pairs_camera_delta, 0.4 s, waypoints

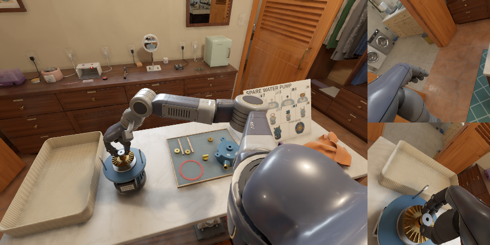R -229 109 614, 0 77 64, -100 -2 2, 17, tips 13 29 125, 24 60 125, 7 62 126, -10 41 57, -22 41 52. L -559 332 133, -1 77 63, 89 29 -35, 96, tips 15 12 123, 21 -106 124, 4 -106 125, -13 -107 122, -28 -104 102. Base. Head -43 40. Camera 659, 0 -77 -63

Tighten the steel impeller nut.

R: position x=+0 y=+1 z=+0 rotation rx=-0.1 ry=+29.5 rz=+24.4 grip=-15 thumb thumb_x=+3 thumb_y=+14 thumb_z=-4 index index_x=-1 index_y=-6 index_z=-2 middle middle_x=+0 middle_y=-7 middle_z=-3 ring ring_x=-1 ring_y=+1 ring_z=-2 little little_x=+0 little_y=+1 little_z=-1 | L: position x=+0 y=+0 z=+0 | base forward=+0 left=+0 turn_left=+0.0
